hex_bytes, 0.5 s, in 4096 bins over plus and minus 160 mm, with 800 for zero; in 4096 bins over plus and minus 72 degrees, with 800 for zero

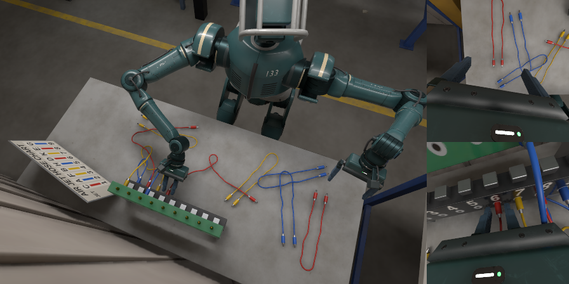R -217 1072 261, -28 70 -66, -92 -1 38, 28. L 426 897 226, -18 93 -31, -84 1 54, 110. Base. Camera 1935, -3 91 40, 100 3 0

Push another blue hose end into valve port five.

8CE8F829780E7D27F5BDC800800800800800800000800800800
